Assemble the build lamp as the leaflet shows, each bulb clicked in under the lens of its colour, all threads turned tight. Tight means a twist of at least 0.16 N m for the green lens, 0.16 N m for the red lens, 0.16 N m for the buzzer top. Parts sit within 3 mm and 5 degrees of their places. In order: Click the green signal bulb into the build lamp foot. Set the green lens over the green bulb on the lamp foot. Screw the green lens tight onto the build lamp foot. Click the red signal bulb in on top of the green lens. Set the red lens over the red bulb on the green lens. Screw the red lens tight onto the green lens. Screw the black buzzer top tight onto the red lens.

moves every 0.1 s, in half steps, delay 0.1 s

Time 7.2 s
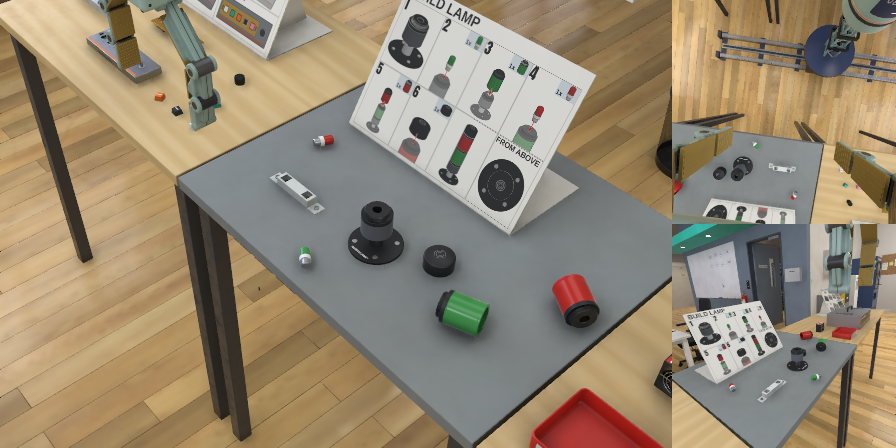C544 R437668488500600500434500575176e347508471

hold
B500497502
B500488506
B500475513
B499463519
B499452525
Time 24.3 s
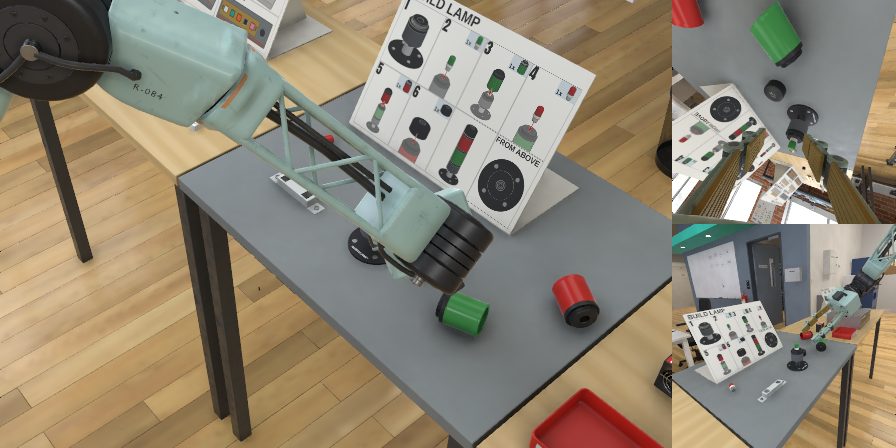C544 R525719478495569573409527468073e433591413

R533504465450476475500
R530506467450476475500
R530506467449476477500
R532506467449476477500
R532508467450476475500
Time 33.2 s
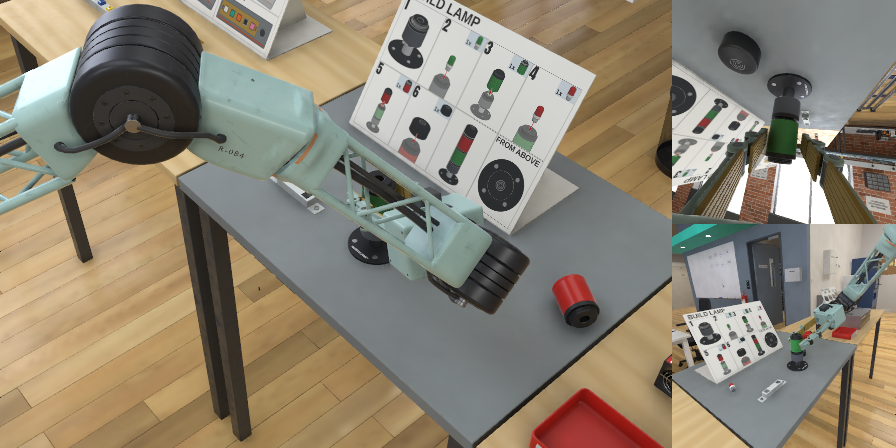C544 R513723497462546580410500457066e449617421

R499496504470462484500
R497494504473462481500
R499494504473460479500
R497492504474460477500
R499494504474458475500
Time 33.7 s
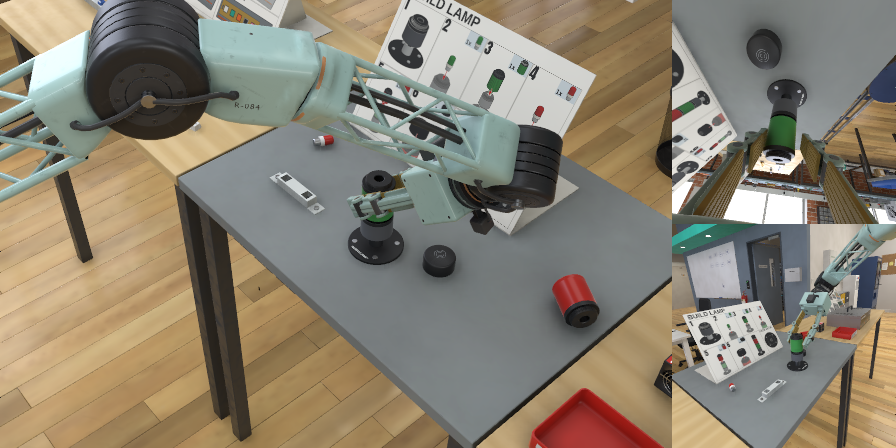C544 R513722497450568554427501432066e448619431

R497494504475458471500
R499494504475456469500
R497492504478456466500
R499494504480454464500
R499492504483452460500
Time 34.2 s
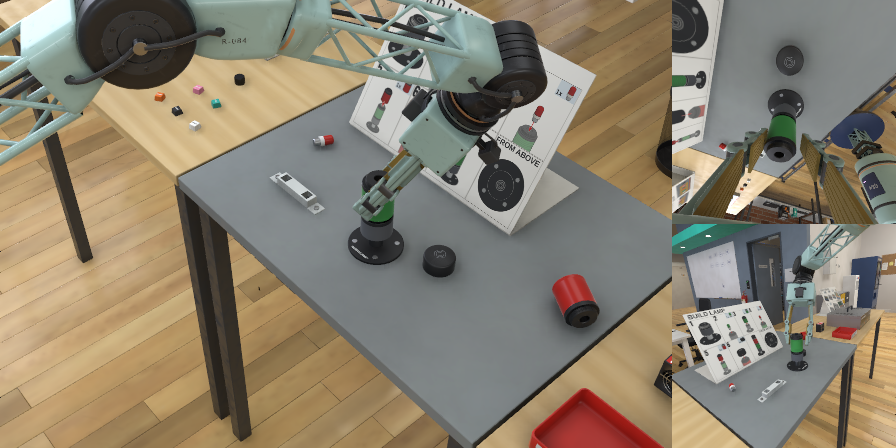C544 R513721498457587522457501410066e442614447

R501490506483452456500
R499488504486450455500
R499488504490450454500
R501490504496454457500
R499488504498464465500
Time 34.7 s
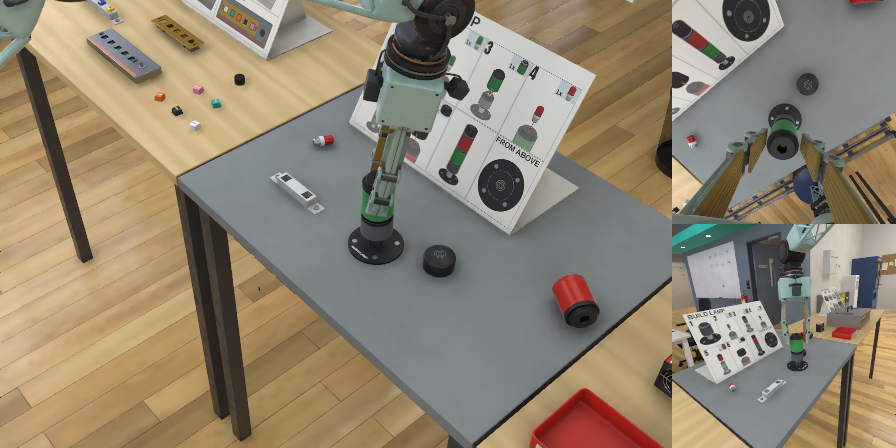C544 R513719499489599501503501400066e422589457

R500492502498476475500
hold
hold
hold
hold
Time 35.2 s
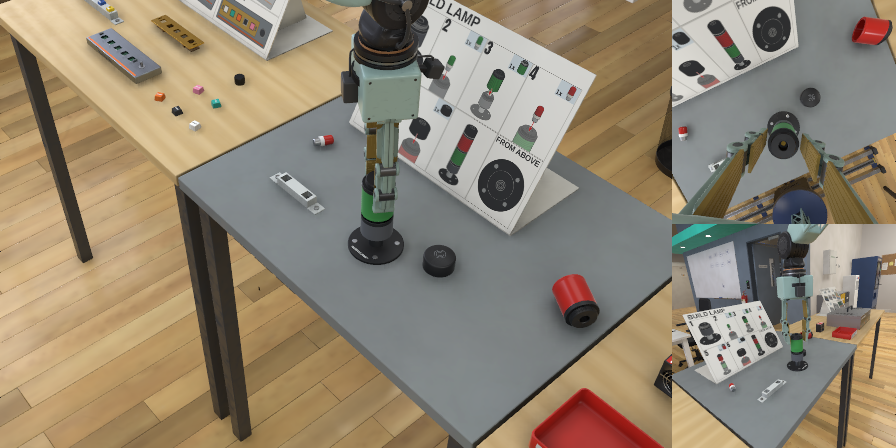C544 R513718499500600500513500401066e415583457

R498500500500500500481
hold
R500500500
hold
hold
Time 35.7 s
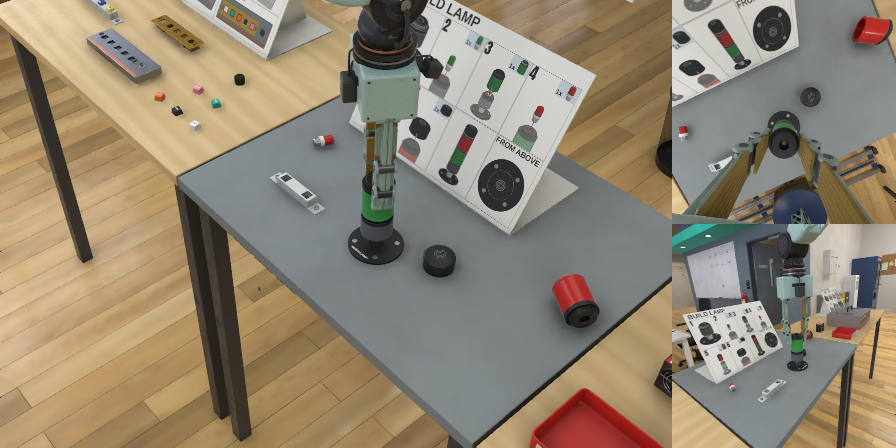C544 R513718499500600500513500401053e415582457

R500500500500500500492
R502500500500518500500
R502500500500550500500
R502500500500574500500
R502500500500584500500
R502500500500584500500
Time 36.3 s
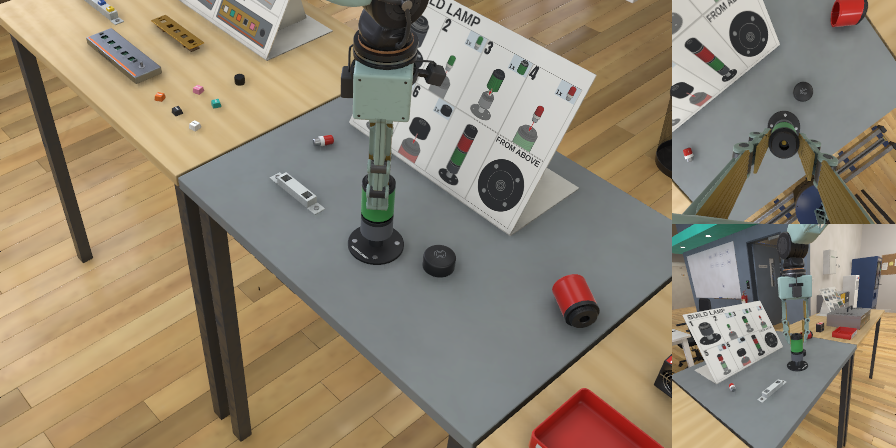C544 R513718499500600500484500401053e415583457

R502500500500584498500
R500500500500584498500
R502500500500584498500
R502500500502584500500
R502500500502582500500
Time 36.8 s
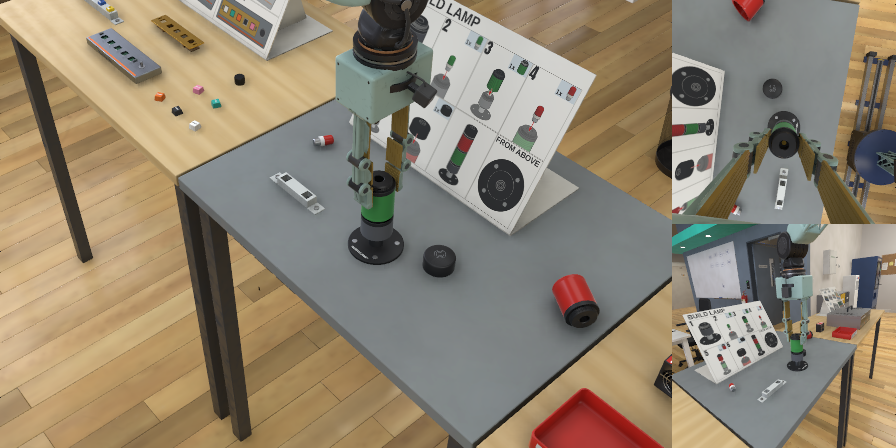C544 R513718499500600499420500440053e415583457

R502500500500582498500
R500500500500582498500
R502500500500584498500
R502500500500584498500
R502500500500582498500
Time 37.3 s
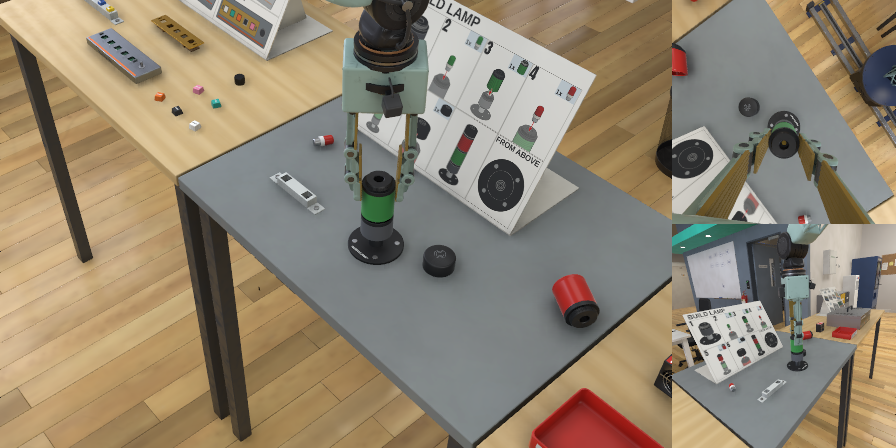C544 R513718499500600500401500511053e416583457

R500500500500582498500
R500500500500582498500
R502500500500584498500
R502500500500584498500
R502500500500584498500
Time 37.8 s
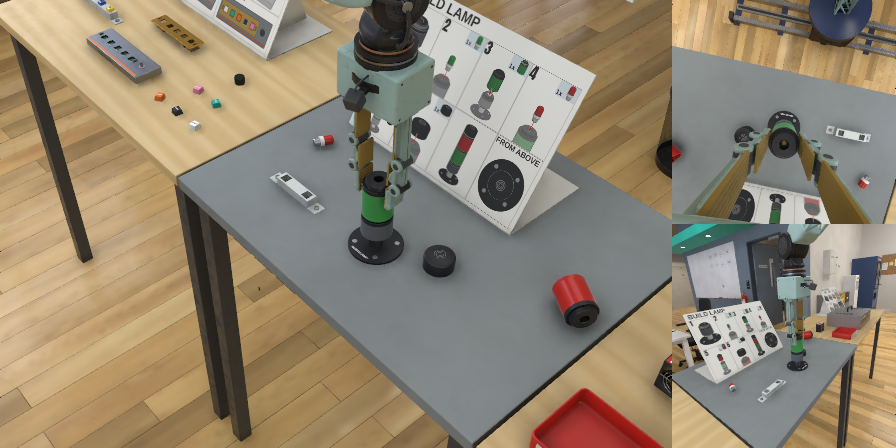C544 R513718499500600500435500576053e416583457

R502500500500582498500
R502500500500582500500
R502500500500582500500
R502500500500582500500
R500500500500582498500
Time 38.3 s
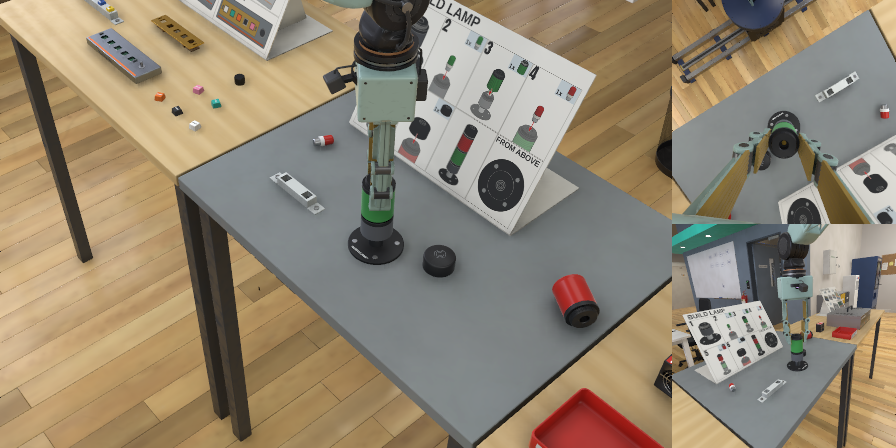C544 R513718499500600500512500599053e416583457

R500500500500584500500
R502500500500584500500
R502500500500584500500
R502500500500582500500
R502500500500582500500
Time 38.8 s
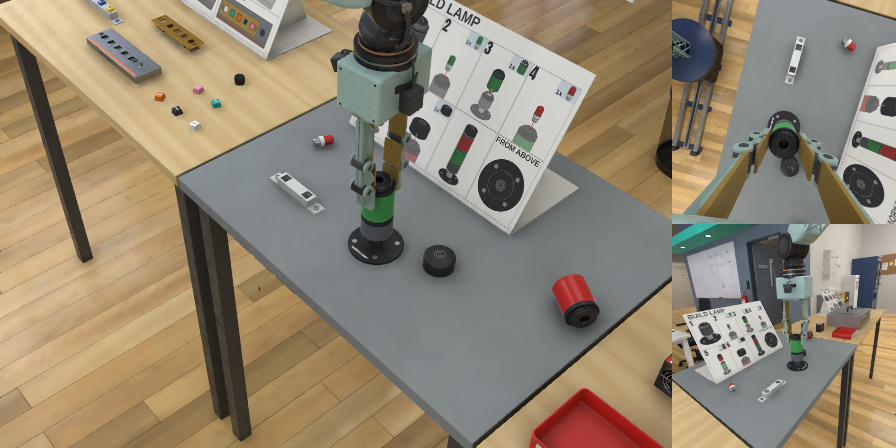C544 R513718499500600500577500564053e416583457

R502500500500582500500
R502500500500582500500
R502500500500584500500
R502500500500584500500
R502500500500582500500
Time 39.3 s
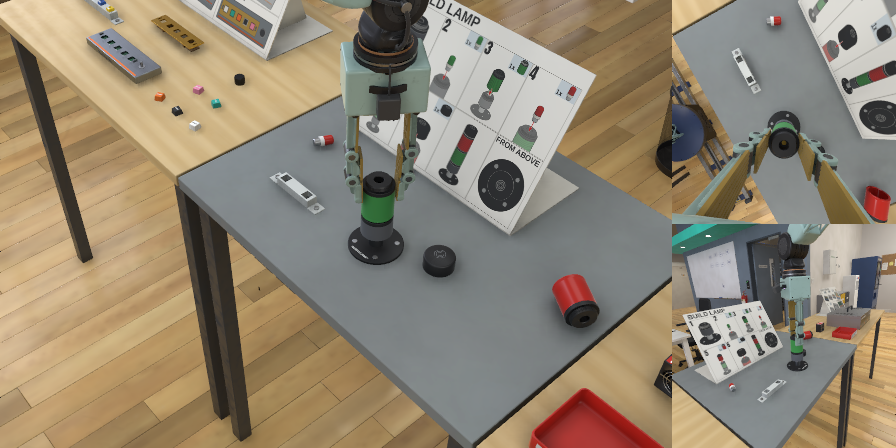C544 R513718499500600500600500502053e416583457

R502500500500582500500
R502500500500582500500
R502500500500582500500
R502500500500564500500
R502500500500534500500
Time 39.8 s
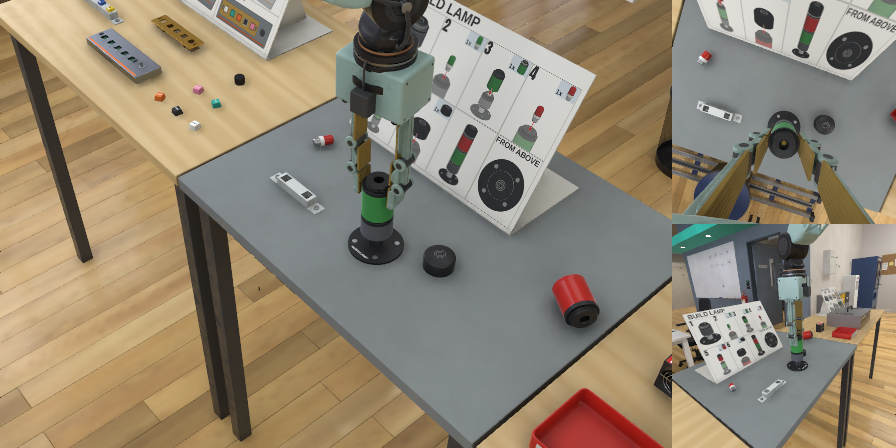C544 R513719499500600500570500429053e416583457

hold
hold
hold
R500500500500500500500
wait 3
R500500500500500500513
hold
hold
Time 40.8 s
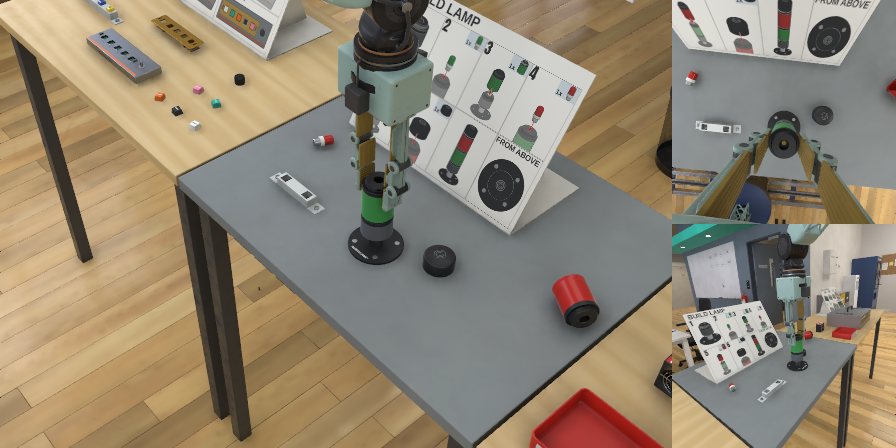C544 R513719499500600500563500422055e416583457

hold
R500500500500486500500
R500500500500458500500
R500500500500434500500
R500500500500422500500
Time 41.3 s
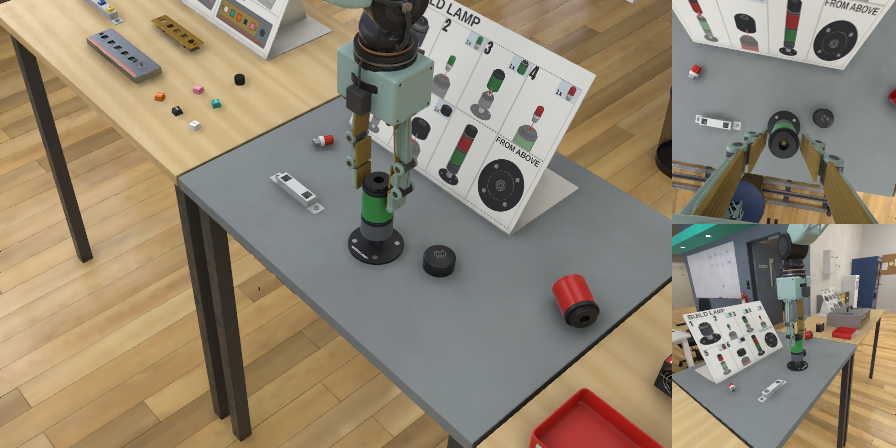C544 R513719499500600500577500436066e416583457

R500500500500416500500
R500500500500414500500
R500500500500414500500
R500500500500416500500
R500500500500416500500
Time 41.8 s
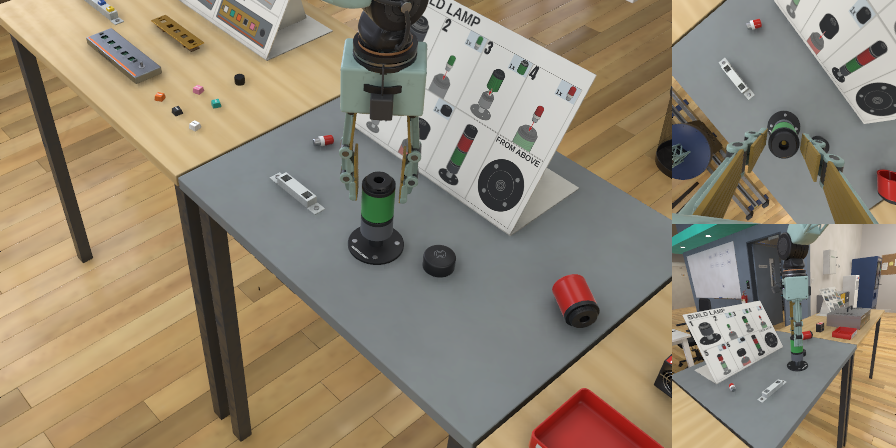C544 R513719499500600500600500507066e415583457

R500500500500414500500
R500500500500414500500
R500500500500416500500
R502500500500416500500
R502500500500414500500
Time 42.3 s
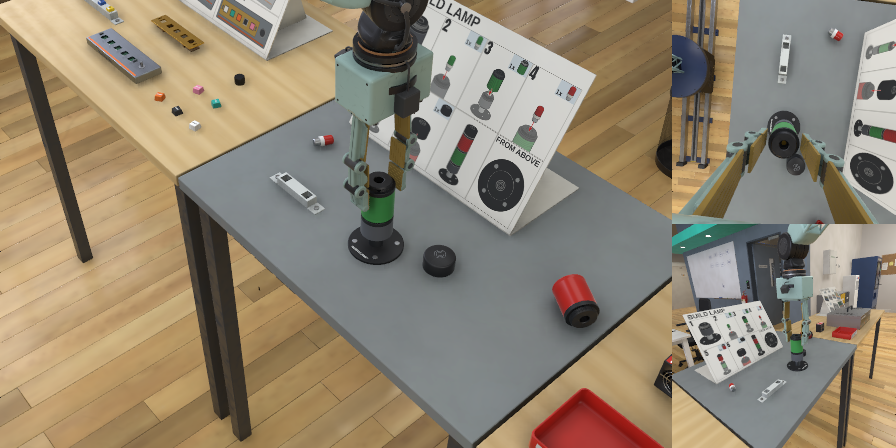C544 R513719499500600500567500575066e415583457

R500500500500414500500
R498500500500414500500
R500500500498416500500
R500500500498414500500
R500500500500414500500
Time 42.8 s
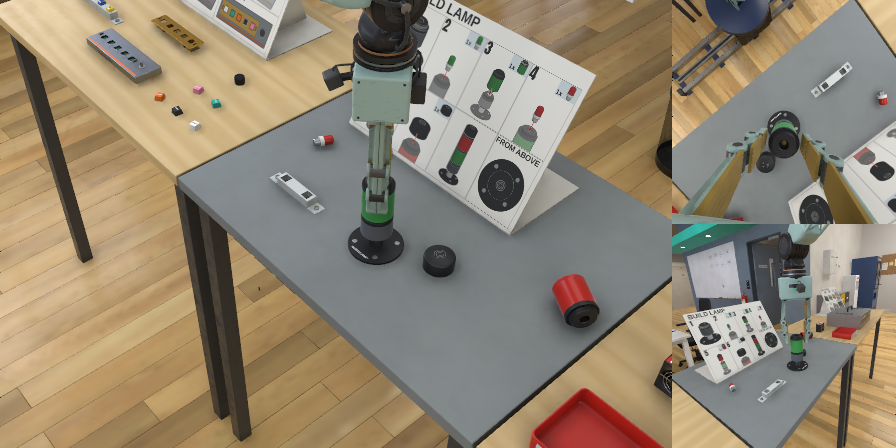C544 R513719499500600500495500600066e415583457

R500500500500414500500
R500500500500414500500
R500502500500414500500
R500500498500416500500
R500500500500416500500
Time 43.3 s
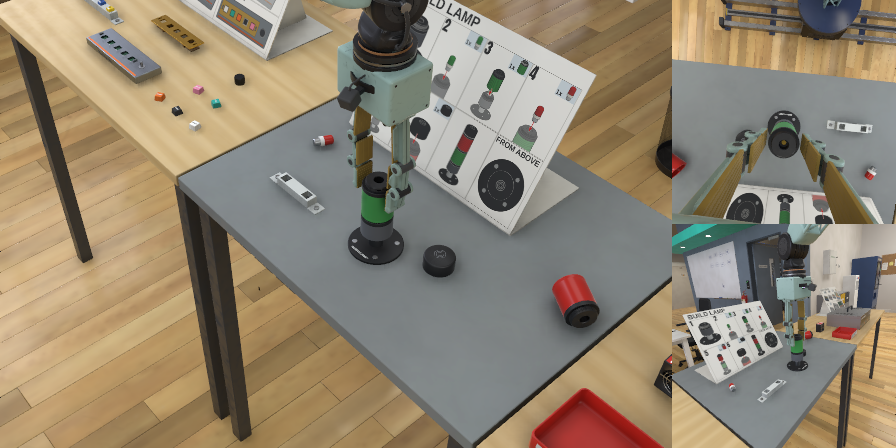C544 R513719499500600500426500567066e416583457

R500500500498416500500
R500500500498414500500
R500500500500420500500
R500500500500448500500
hold
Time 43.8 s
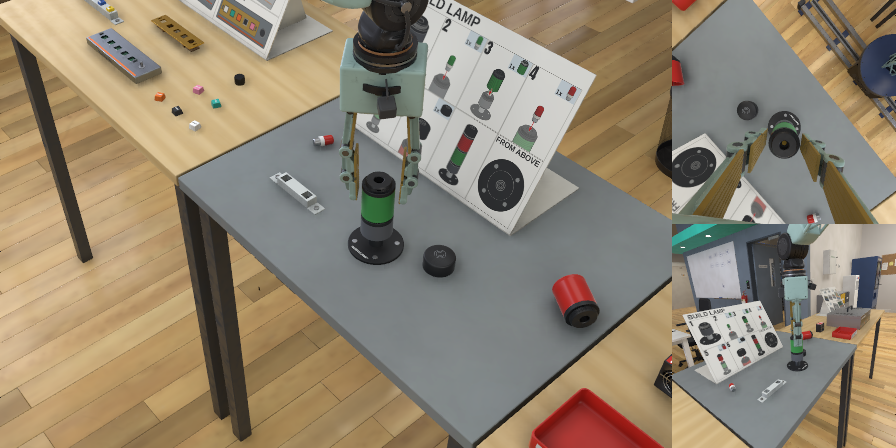C544 R513719499500600500400500505066e416583457

R500500502500498500500
R500500500
hold
R500500500500500500481
R500500500
hold
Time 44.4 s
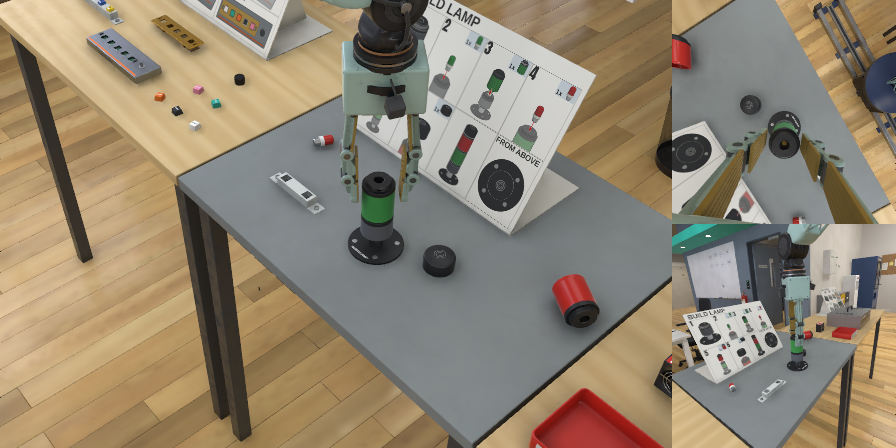C544 R513719499500600500400500496063e415583457

hold
hold
hold
R502500500500506500492
R502500500500536500500
R502500500500568500500
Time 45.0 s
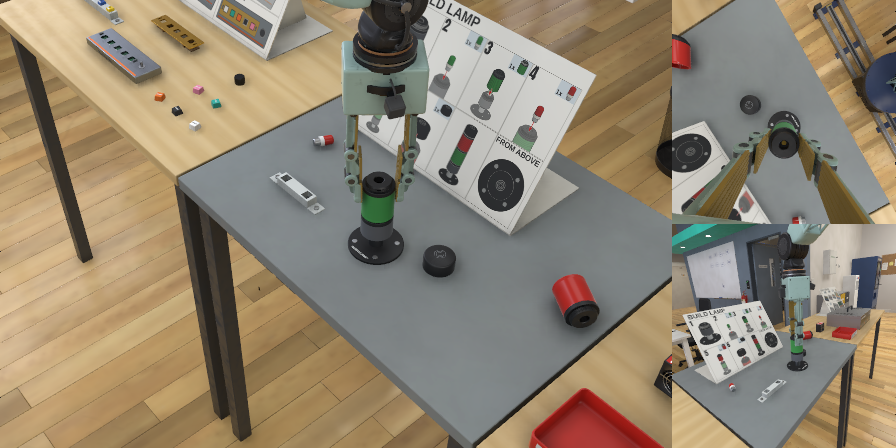C544 R513719499500600500400500500053e416583457

R502500500500584500500
R502500500500588500500
R502500500500588500500
R502500500500588500500
R502500500500586500500
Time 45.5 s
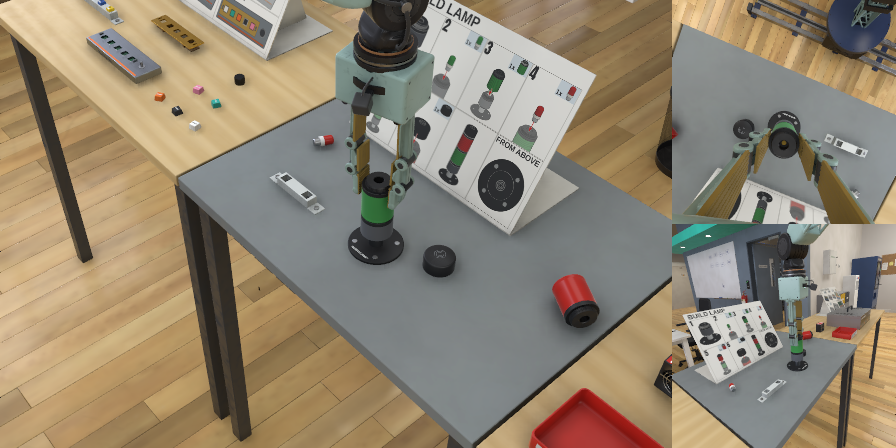C544 R513719499500600500427500568053e416583457

R502500500500588498500
R502500500500588498500
R502500500500588498500
R502500500500586500500
R502500500500586500500
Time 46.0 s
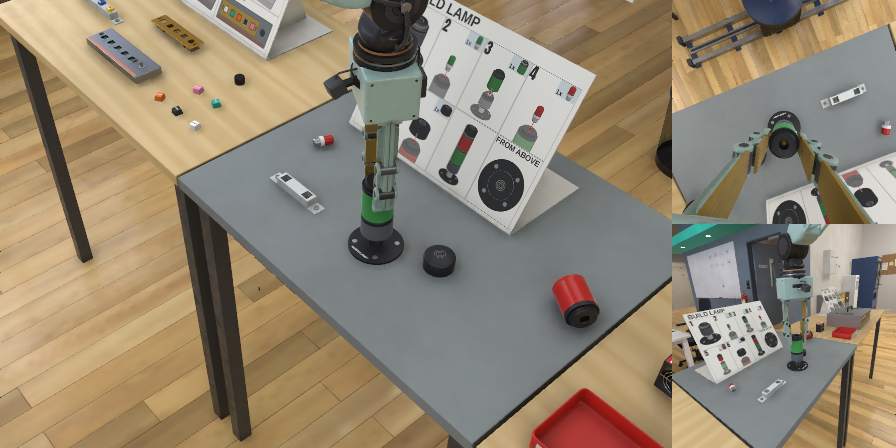C544 R513719499500600500489500599053e416583457

R502500500500588500500
R502500500500588498500
R502500500500588498500
R502500500500588498500
R502500500502588500500
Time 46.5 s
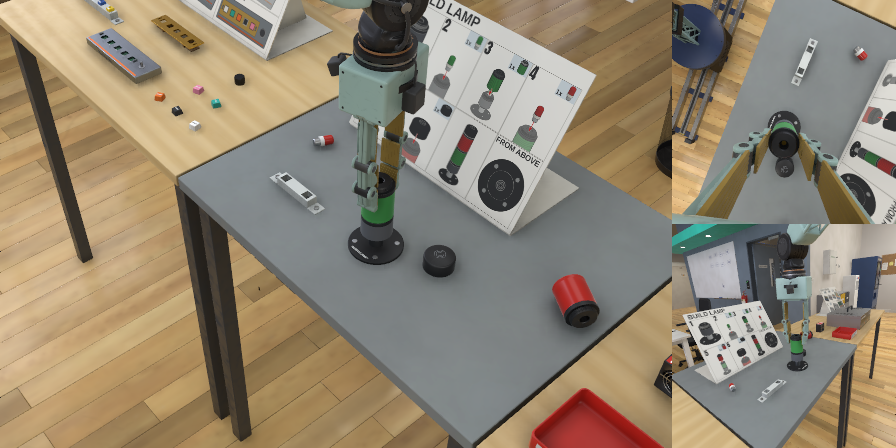C544 R513719499500600499568500573053e416583457

R502500500502586500500
R502500500500586498500
R500500500500588498500
R500500500500588498500
R500500500500586498500
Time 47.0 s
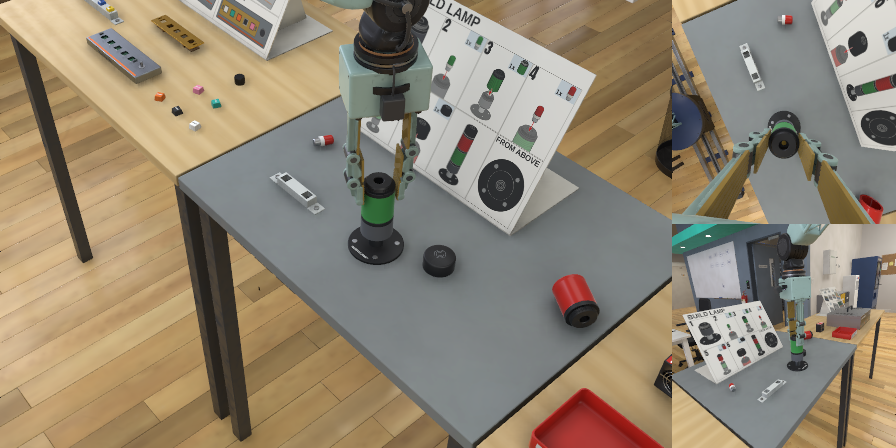C544 R513719499500600500600500504053e416583457

R502500500500576498500
R502500500500568498500
R500500500500558498500
R500500500500552498500
R500500500500544500500
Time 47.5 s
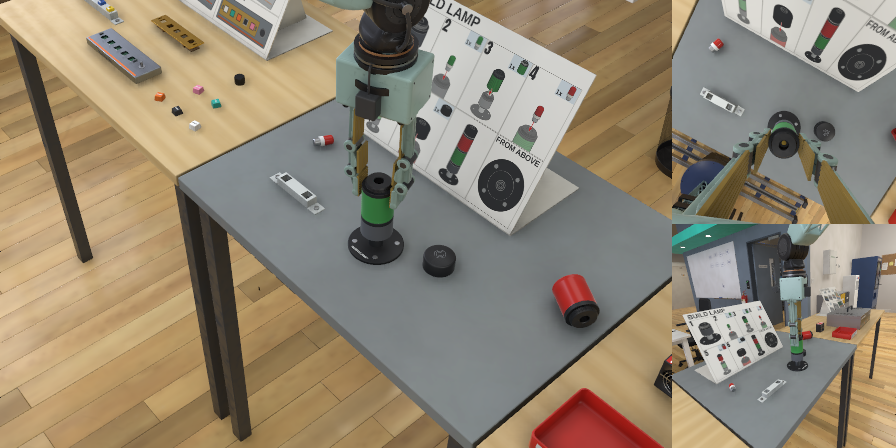C544 R513719499500600500584500445053e416583457

R500500500500540500500
R502500500500530500500
R500500500502522500500
R500500500500516498500
hold
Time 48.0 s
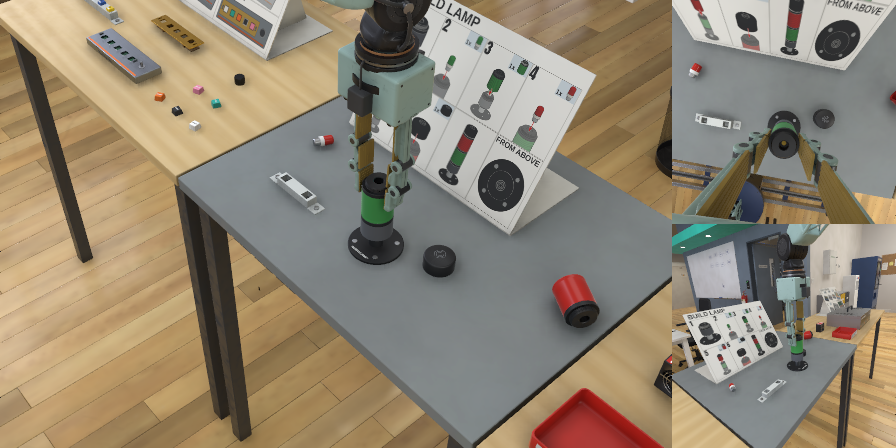C544 R513719500500600500568500427053e416583457

hold
R500500498500506500513
hold
hold
hold
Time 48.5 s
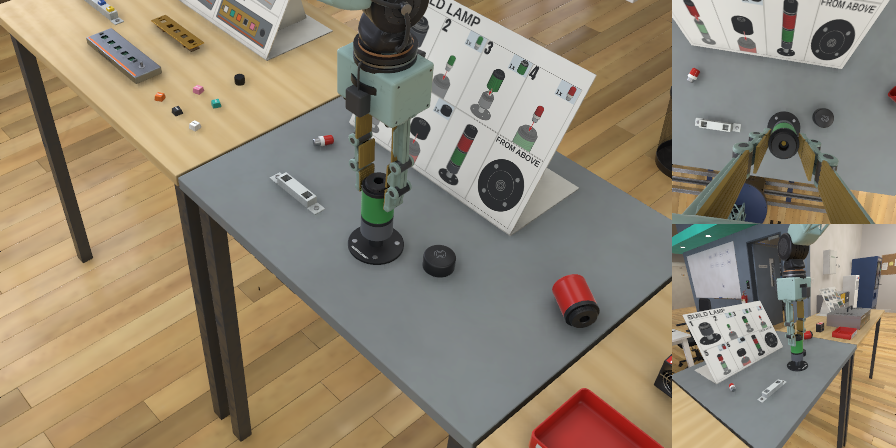C544 R513719499500600500566500425064e416583457

hold
hold
R500488500
R500474502500498500500
R497452508500492500500
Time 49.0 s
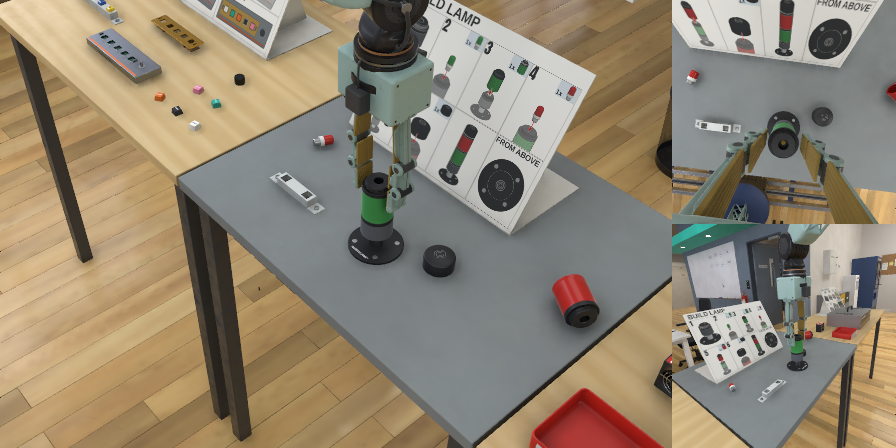C544 R513718499500600500565500424066e415583457

R495440515500482502500
R490436533502462502500
R487446552504444503500
R482462568505430505500
R480474578505424505500
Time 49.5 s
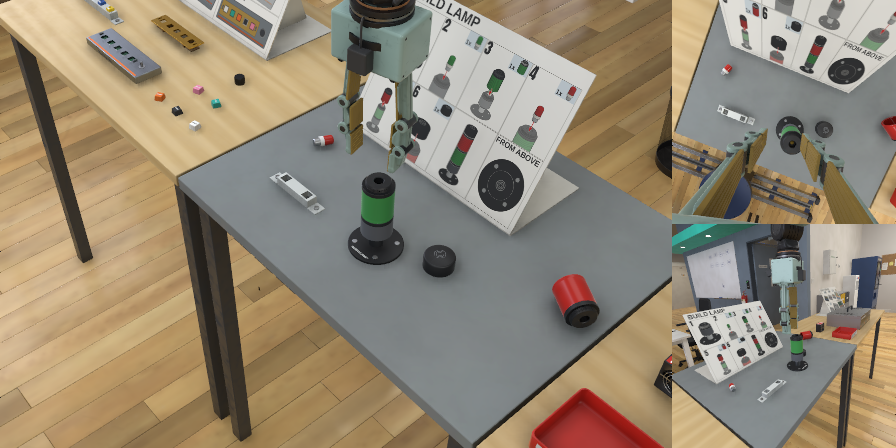C544 R510702509499600502588502453066e411579459

R477486583505422505500
R477492585507422505500
R477502585507422505500
R477510585507422505500
R476516587507422505500
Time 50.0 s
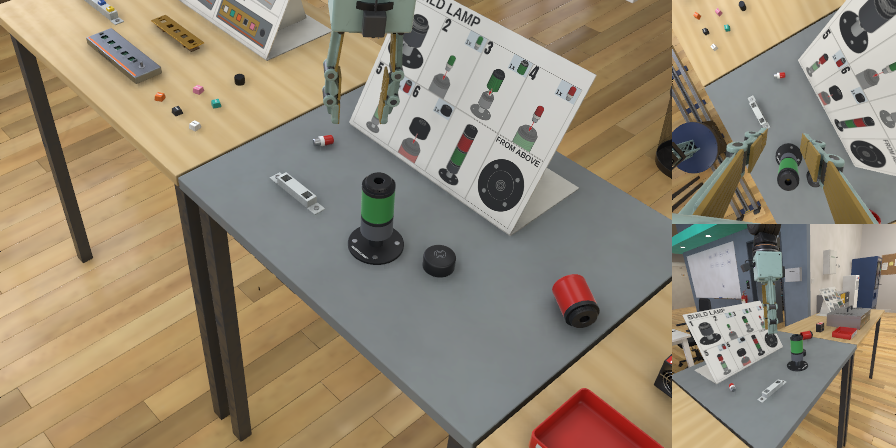C544 R504701531492600503597507522066e412586471

R477520583507424505500
R478528579507424505500
R478536577509424506500
R480544576509422504500
R481550572508424503500
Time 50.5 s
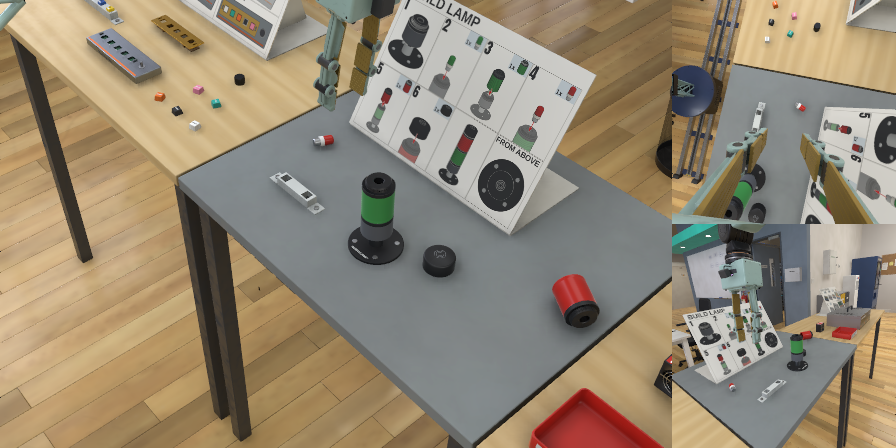C544 R498708551486599501559507580066e415599485

R482554566508424503500
R485562558508424503500
R487566549508426503500
R488568543508430503500
R490564531506440503500
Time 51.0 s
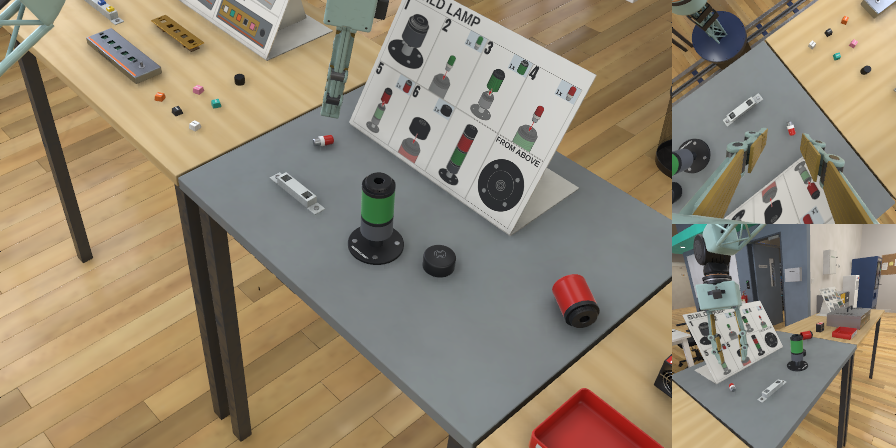C544 R494723566483599496496503600066e418616497

R494554521506450503500
R496536513504466501500
R499522506504480501500
R500510502502490498500
R502504500
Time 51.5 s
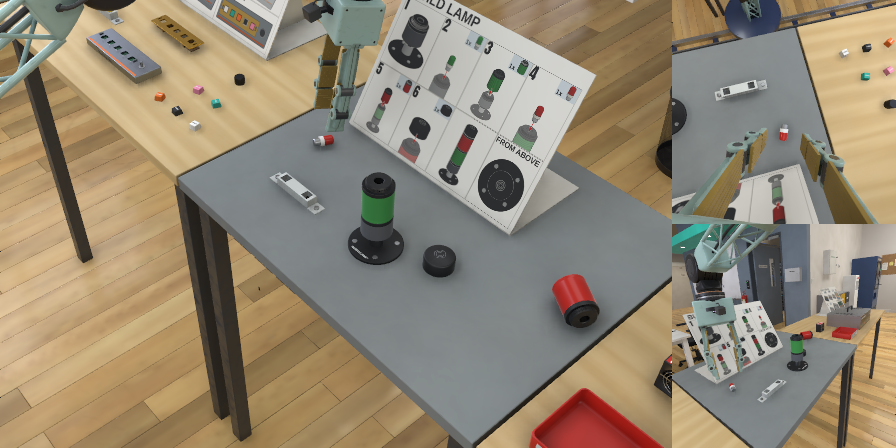C544 R493733569483598494467501594066e418622502

hold
R500498500500502500500
hold
R500500500
R500504500500500500470
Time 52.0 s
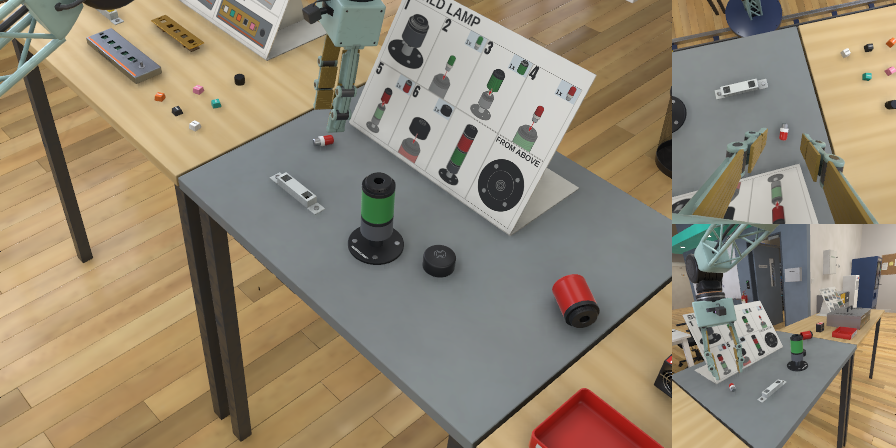C544 R493732569483598494467501595066e418622501

R500516500
R500530500
R500550500502502500500
R500562500
R498552498
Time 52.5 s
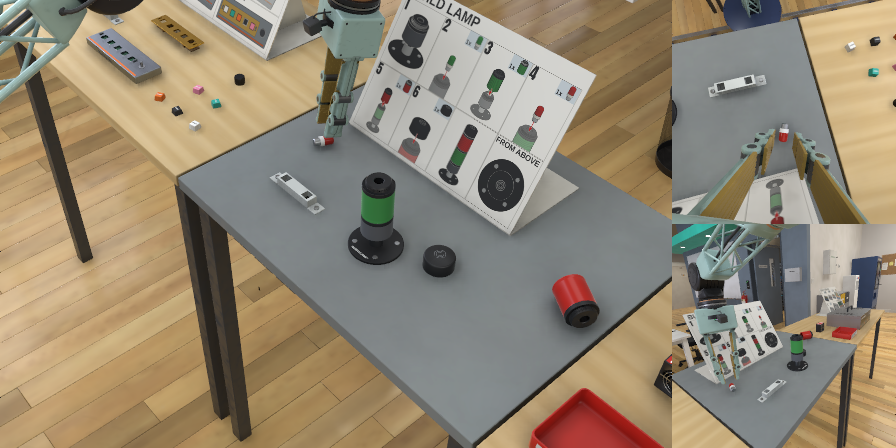C544 R493742569483598494468500595036e420625502

R500532500
R500510500
hold
hold
hold
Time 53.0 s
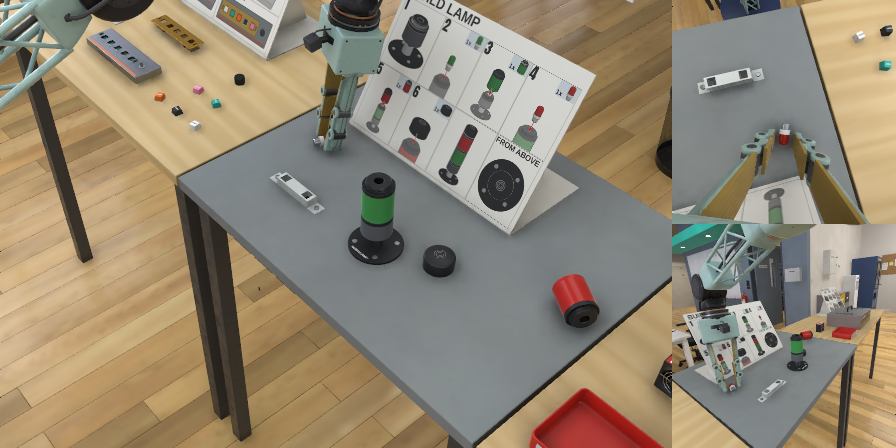C544 R493746569483598495468500595036e420627503

R500500500500500500474
hold
hold
hold
hold
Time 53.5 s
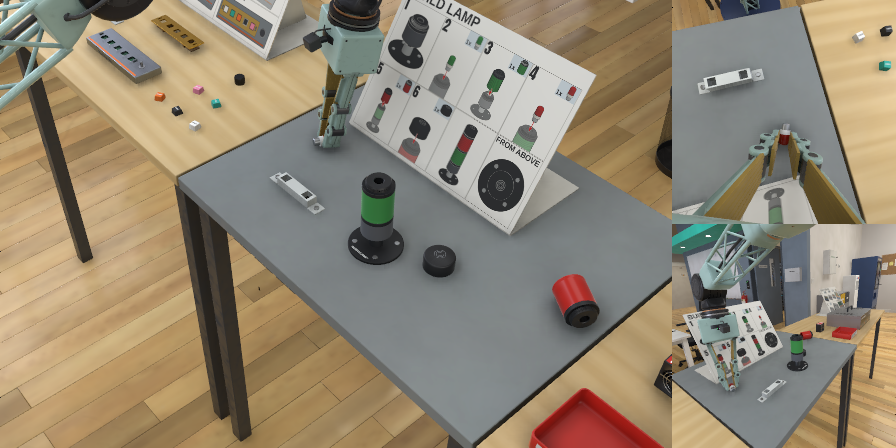C544 R493746569483598495468500595018e420626502

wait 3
R500488498502498498500
R501472494507494497500
R504448487518488493500
R507436481526480490500
R510426469535472486500
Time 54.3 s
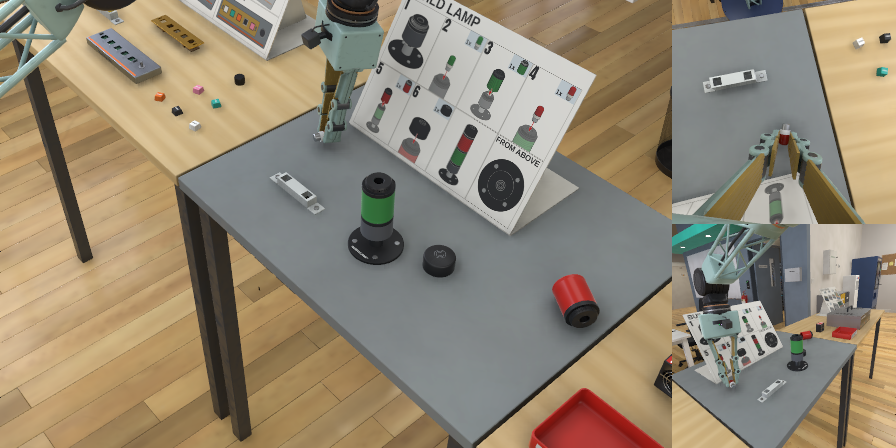C544 R494739567486599501462494592018e417613496

R511428463539468485500
R512434453541468485500
R515440452541470487500
R515448450541470489500
R517452448539470489500
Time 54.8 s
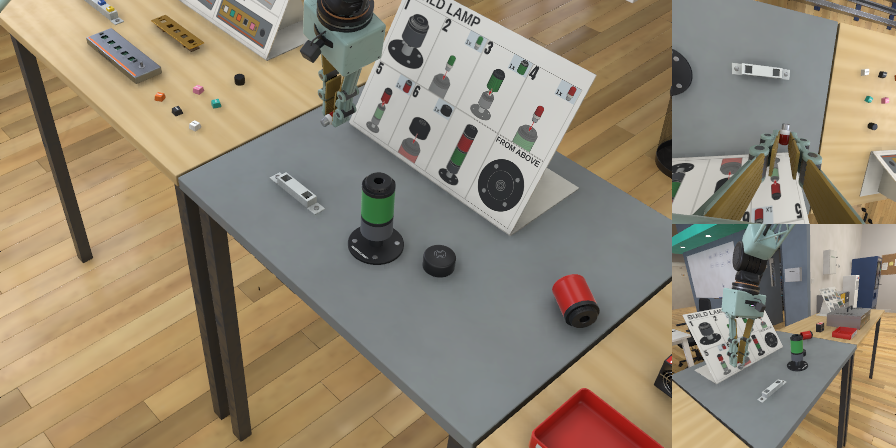C544 R497723557495595532437473572018e412587473

R518458446537470488500
R517462442537470488500
R517466440537470488500
R519470440539470489500
R522470435541466489500
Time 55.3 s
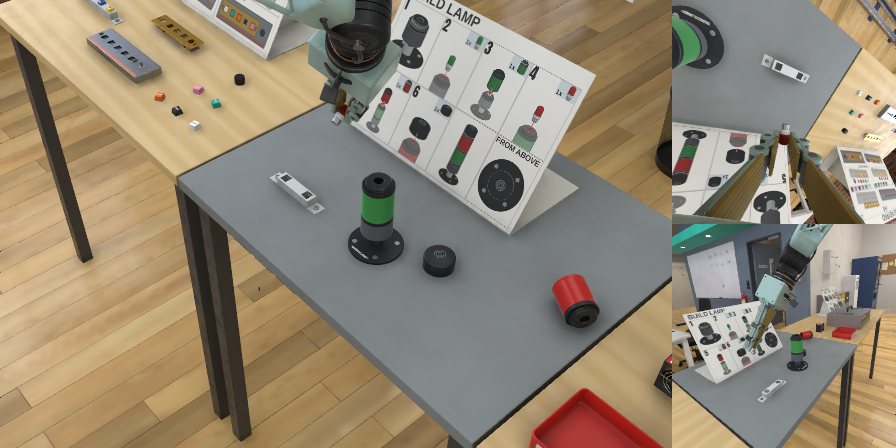C544 R500714544495583556419464546018e414581457

R523470429545464488500
R524472423547462486500
R525478419549462486500
R526480413551460485500
R528484412553458485500
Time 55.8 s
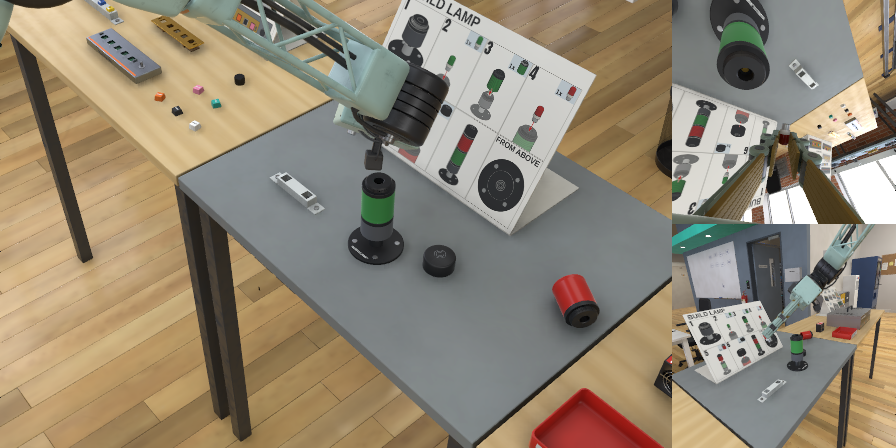C544 R506706526483560578406467506018e426587437

R526490413553458487500
R526496413553458487500
R523502419551462487500
R522508425547464488500
R514510444538472493500
